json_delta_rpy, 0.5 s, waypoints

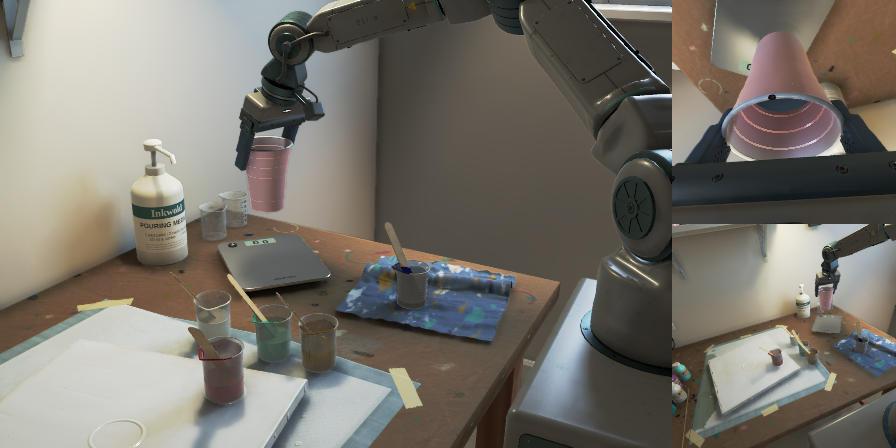R 728 -200 221, 37 -9 -92, 25 97 1, 85. Camera 35 798 562, 45 -82 -36, -88 -48 0

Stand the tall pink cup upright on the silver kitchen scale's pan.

{"arm": {"position": {"x": 4.5, "y": -18.4, "z": -91.6}, "rotation": {"roll": 0.0, "pitch": 0.0, "yaw": -0.5}, "grip": 0.76}}
